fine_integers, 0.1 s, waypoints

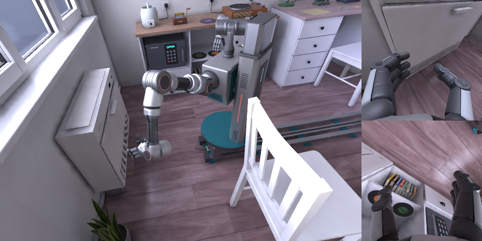R 404 -518 670, 0 0 -100, 0 100 0, 126, tips 0 -75 145, 23 74 147, 0 74 147, -23 74 147. L 230 725 549, 90 16 -40, 18 -98 1, 50, tips 0 35 145, 23 -34 147, 0 -33 147, -23 -33 147. Base. Camera -482 1072 1376, 51 -54 -67, -77 -63 -8
40366,-51804,67002,-24,31415,-15,12610,0,-7531,14509,2303,7362,14674,0,7362,14674,-2303,7362,14674,23046,72488,54877,-25488,-2297,-16599,4967,0,3465,14472,2303,-3358,14685,0,-3271,14686,-2303,-3271,14665,0,0,0

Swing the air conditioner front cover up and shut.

done
